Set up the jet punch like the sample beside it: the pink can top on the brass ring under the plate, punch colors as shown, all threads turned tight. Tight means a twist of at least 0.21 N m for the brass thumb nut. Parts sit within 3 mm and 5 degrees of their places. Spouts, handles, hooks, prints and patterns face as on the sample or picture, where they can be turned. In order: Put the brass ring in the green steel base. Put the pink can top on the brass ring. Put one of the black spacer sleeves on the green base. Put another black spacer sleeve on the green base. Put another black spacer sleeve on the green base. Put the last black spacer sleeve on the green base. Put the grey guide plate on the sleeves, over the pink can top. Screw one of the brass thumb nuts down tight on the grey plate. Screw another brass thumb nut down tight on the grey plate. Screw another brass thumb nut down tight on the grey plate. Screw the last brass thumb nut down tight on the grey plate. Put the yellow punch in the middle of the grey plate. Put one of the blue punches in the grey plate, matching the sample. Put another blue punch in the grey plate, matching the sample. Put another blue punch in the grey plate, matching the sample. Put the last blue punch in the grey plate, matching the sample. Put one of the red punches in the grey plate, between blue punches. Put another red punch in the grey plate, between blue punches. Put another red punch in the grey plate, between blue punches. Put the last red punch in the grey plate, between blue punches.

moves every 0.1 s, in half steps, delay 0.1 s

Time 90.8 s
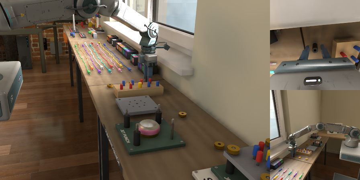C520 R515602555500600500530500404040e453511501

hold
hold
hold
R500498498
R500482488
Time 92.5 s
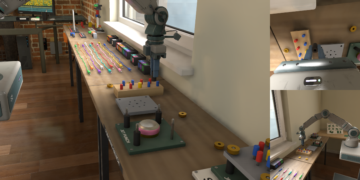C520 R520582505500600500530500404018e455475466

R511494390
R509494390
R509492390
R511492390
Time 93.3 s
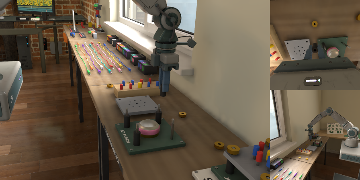C520 R524579458500600500530500404018e453469441

R511498390e499508443
R511500392e500510447
R510504400e502514450
R506508422498500500500e502514460
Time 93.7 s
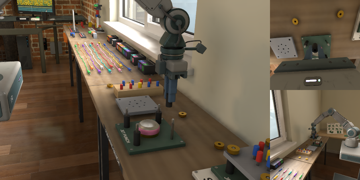C520 R526579435500600501530501404018e453471429

R505512446e504514474
R504508474
R502502490
hold
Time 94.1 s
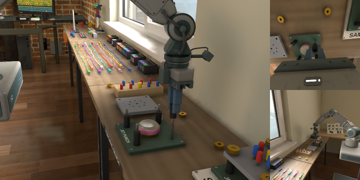C520 R527581425500600500530500404018e453473425

hold
R500504502
R502510502
R502520502
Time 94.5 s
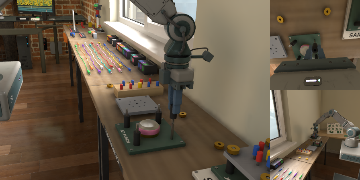C520 R527581425500600500530500404018e454474425

R502530500
R500540500
R500548500
R500558500
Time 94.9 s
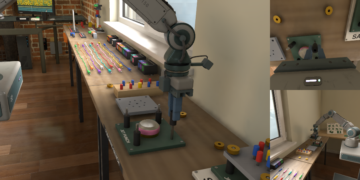C520 R527589425500600500530500404018e457478425

R500550500
R500538500
R500526500
R500514500
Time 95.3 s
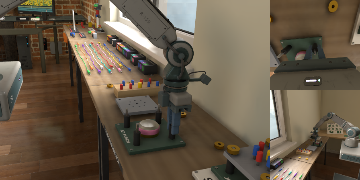C520 R528598425500600500529500404018e459483425

hold
hold
R500502500500500502512
hold
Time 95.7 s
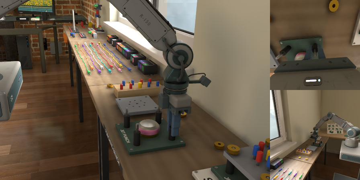C520 R528598425500600500529500404018e459483425

hold
hold
hold
hold
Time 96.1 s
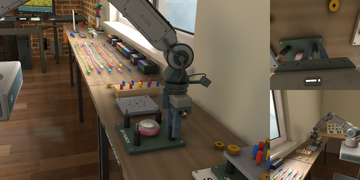C520 R528599425500600500529500404030e460484425

R500488502
R500468502502500498500
R495448507503496496500
R488434512501488492500
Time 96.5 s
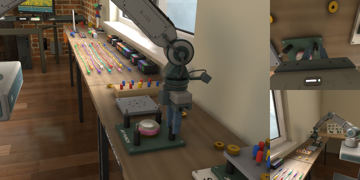C520 R528594426501600501530500405030e459482425

R482442521502480486522
R477462529503476482500
R475484532503472480500
R472496534503470480500
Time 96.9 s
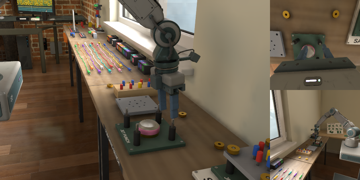C520 R523584432513599503546497411052e449468424

R472502536501470478500
R472506536500470478500
R472506536500472478500
R472506534500472478500
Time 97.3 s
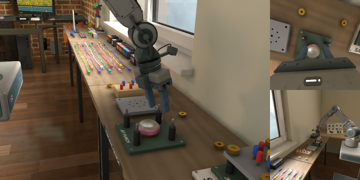C520 R517585438526596507562489422052e445463424

R472506536498472477500
R472506536496472477500
R472506536494472475500
R472504536494472475500
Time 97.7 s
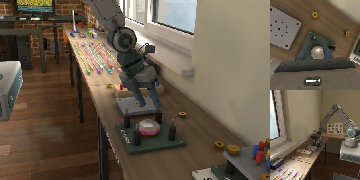C520 R512586446540591512573476436052e442459427

R472504538494474477500
R472506536492476476500
R472504536490476474500
R472504536490476474500
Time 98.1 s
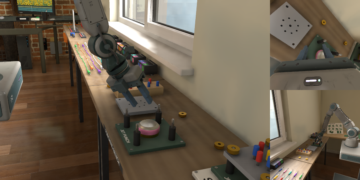C520 R505587454555582517578456455052e442456444

R472504536490476474500
R472504534488478474500
R472504536486478473500
R470504536486478471500
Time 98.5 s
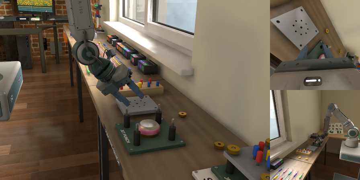C520 R498588462567571520574438473052e444459456

R470504534486480471500
R470504534484482473500
R472504536484482473500
R470504536484482471500
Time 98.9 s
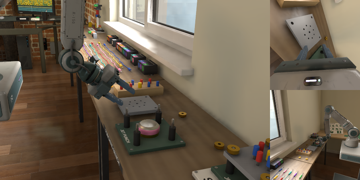C520 R492588469577559523562422491052e448466467

R470504534484484471500
R472504534482486473500
R475504530484488475500
R480506523489492480500
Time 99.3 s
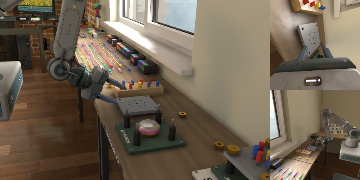C520 R487589475584548525548412507052e451474476

R488506514494494489500
R495504505497498495500
hold
hold
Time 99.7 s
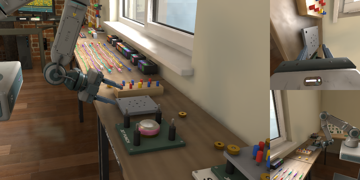C520 R485590478587542526541409512052e453481482

R500500500
R500504500
R504514501
R510522502
R512528502
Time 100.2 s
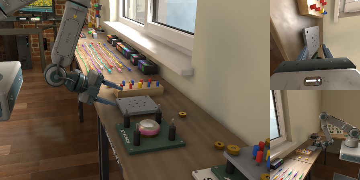C520 R486593478587543526541409512052e454484483

R512526502
R512520502500498500500
R512512502
R510506502
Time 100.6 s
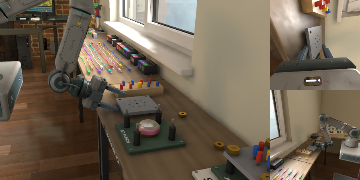C520 R488597478587542527541409512052e456488483

R510502504
R508502503
hold
R502500500
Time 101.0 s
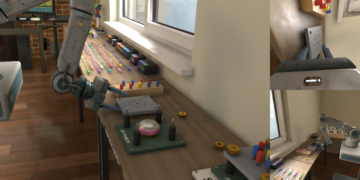C520 R489598479586543527541410513052e456488483

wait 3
R504498501
hold
hold
R500500500
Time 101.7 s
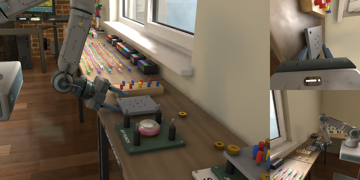C520 R490598479586543527541410513052e456488483

R500500500500500500460
R500500500500500500460
R500498500500500498460
R500498500500500500487
hold
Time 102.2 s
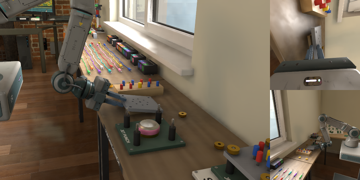C520 R490598479587542527540409512013e456488483

hold
hold
hold
R502488500
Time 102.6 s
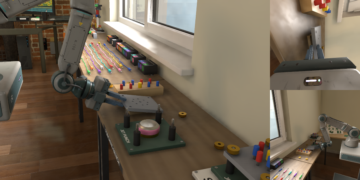C520 R490597479587542527540409512013e456488483

R506476501500500502500
R512466504497500508500
R517460505495500515500
R521460505492500523500
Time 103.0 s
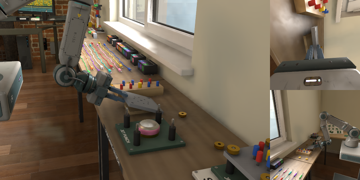C520 R492592480585546526544411514012e453481482

R521462505491500529500
R523466508491500533500
R523466508488500535500
R525468506488500535500
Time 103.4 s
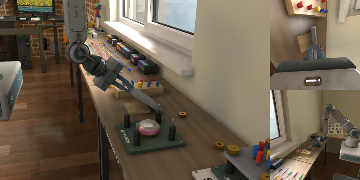C520 R497584481570568522565426520012e437458475

R525470506488500535500
R529474507488500535500
R531476507489500533500
R531478507489500533500
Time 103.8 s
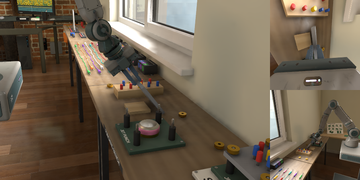C520 R504578483551585516581447525012e432451466

R531480507489500531500
R527484506492500527500
R521488505495502519500
R510492502498502510500
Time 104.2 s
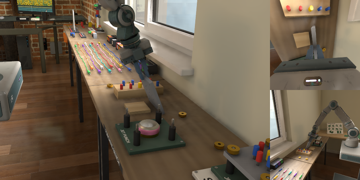C520 R509575485534594510589465528012e436452458

R502496500500500502500
hold
hold
R500500500500500500510
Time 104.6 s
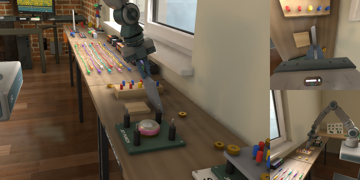C520 R510575485531595509590467528012e438453457

R500500500500500500507
hold
hold
hold
R502504500
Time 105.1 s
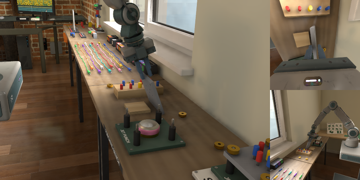C520 R510575485531595509590468528019e438453457

R504506501502500498500
R504510501503500496500
R504512501501500496500
R504512503501500496500
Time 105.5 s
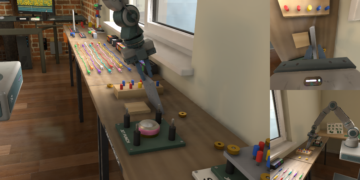C520 R511577485533594510590466527019e439454457

R504510503
hold
hold
hold
R502500500500500500481
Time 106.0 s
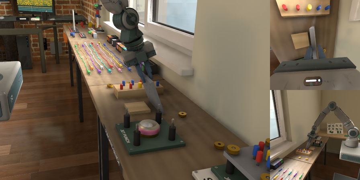C520 R511578485534594510589465527019e439455458

hold
hold
hold
R498494498501500496500
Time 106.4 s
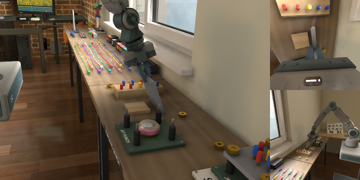C520 R511578485534594510590465527012e439455458

R497486493501500494500
R495476483504500488500
R489472466507500479500
R484476449509500471500
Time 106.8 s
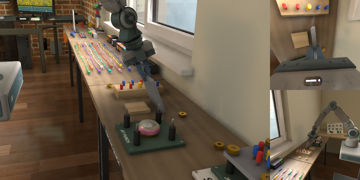C520 R511576483539591512587459526012e435452457

R479474440510500465500
R480478438510500463500
R480482436512500463500e493492483
R482490438512500463500e513504472
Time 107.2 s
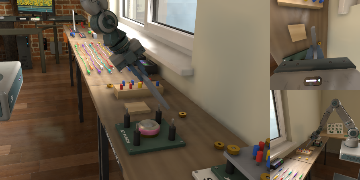C520 R507572472558579518576439523012e430448457

R484496437510500463500e529518470
R485502439510500463500e544536468
R487506439512500461500e561550463
R488512437512500461500e572568453
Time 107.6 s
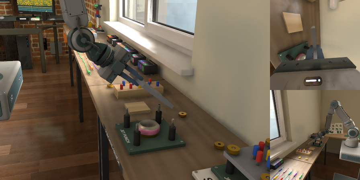C520 R503571459577559524557419518012e436451450

R487516439512500461500
R487518439512500461500
R489520440513500459500
R491522440513500459500
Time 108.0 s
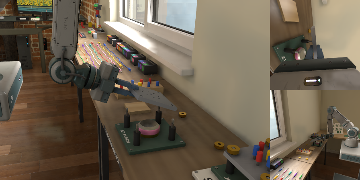C520 R500575445590534528533406510012e451467439

R493524442512500461500
R492524450511500467500e528602415
R494522463508502473500e508580410
R496512475505502481500e499550433
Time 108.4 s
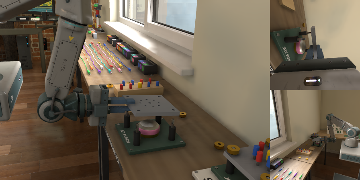C520 R499582432595505530505400501012e462494418

R498504489
hold
hold
R502498500e497504491
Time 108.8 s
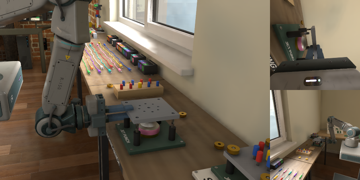C520 R498583430596500529500400500012e462497414

R502502500e495506481
R500504500e495510479
R500508500e496512477
R500508502500502498500e494518477
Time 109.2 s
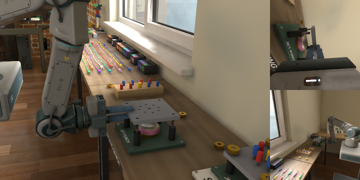C520 R498584430596500529500400500012e461498412

R500508500e495514479
R500506502e493512479
R502502502503500496500e493510479
R502500502e493510481
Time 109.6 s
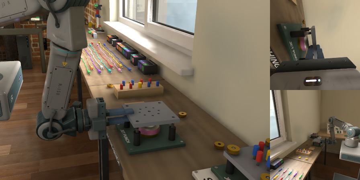C520 R499586430596501528501400500012e460500407

R502498502501500496500e493506481
R502498502e496504487
R502498502
hold
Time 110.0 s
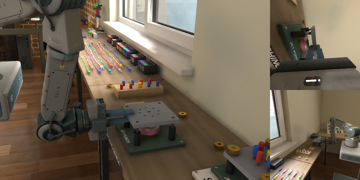C520 R499587431596500528500400500012e458500404

hold
R500500502e497506491
R500504500e493508481
R498504498e491510478
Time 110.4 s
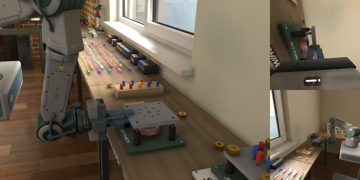C520 R499587431596500528500400500012e458501403

R498504498e491510478
R498502498501500496500e496510487
R498500498e498506489
R500500500
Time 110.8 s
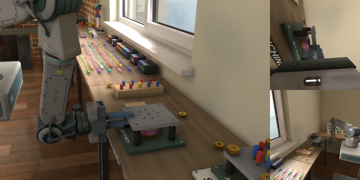C520 R498588430596499528500400500012e456503399

R502500502
hold
R501498504
R500498502
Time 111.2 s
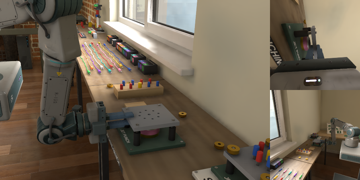C520 R499589431596499528499400500012e456503399

R500498500
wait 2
R500502500
R500506500
R500506500501502496500
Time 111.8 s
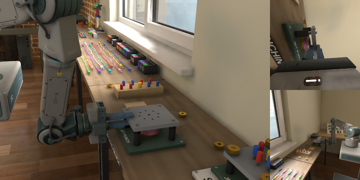C520 R499590430596499528499400500012e457505399

R500504502501504496500
R500502502
R500504502500504500512
hold
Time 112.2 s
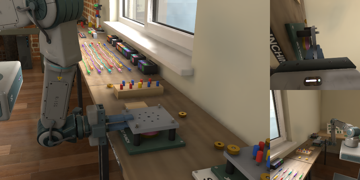C520 R498591430596499527499400500012e457506398

hold
hold
hold
hold
